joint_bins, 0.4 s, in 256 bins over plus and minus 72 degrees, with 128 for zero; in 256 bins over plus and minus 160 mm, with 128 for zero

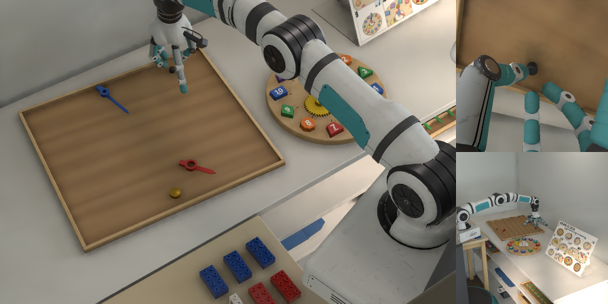R joints 10 74 35 0 69 -49, 807 -133 51, 4 -1 -100, 77 63 3, 24, tips 0 -20 146, 112 -37 129, 12 16 146, -11 16 146, -112 -37 130. Torso joints 625. Base. Camera -101 772 1316, 38 -48 -79, -77 -64 2

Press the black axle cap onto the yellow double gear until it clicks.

128 132 126 128 125 128 23 128 129 128 127 128 129 127 126 128 129 127 128 129 128 128 128 128 128 128
